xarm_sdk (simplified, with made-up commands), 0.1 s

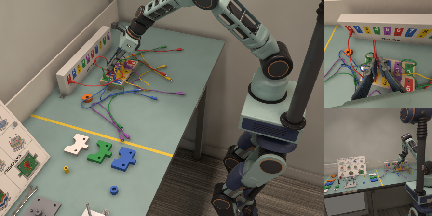R 702 22 1005, 52 23 -82, 41 -91 1, 10. Base. Camera 27 1138 1928, 27 -69 -68, -93 -36 0
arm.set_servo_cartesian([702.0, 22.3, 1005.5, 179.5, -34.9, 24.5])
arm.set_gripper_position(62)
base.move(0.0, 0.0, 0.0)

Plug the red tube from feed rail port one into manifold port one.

arm.set_servo_cartesian([701.2, 24.2, 1001.4, 179.6, -34.9, 24.4])
arm.set_gripper_position(2)
base.move(0.1, 0.0, 0.0)
